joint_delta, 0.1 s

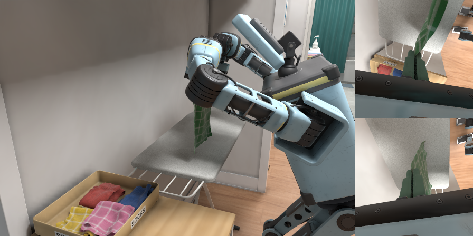R joints 142 35 -81 112 -72 102 -5, 425 -133 1168, 21 -1 -98, -97 9 -21, 2. L joints 140 26 -81 104 105 -100 -15, 447 75 1167, 21 -3 -98, -97 9 -21, 2. Torso joints 418. Base. Camera 179 1155 1466, 29 -90 -33, -95 -30 -1

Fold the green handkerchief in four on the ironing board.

R500500500500500500500498 L500500500500500500500499 B500500500
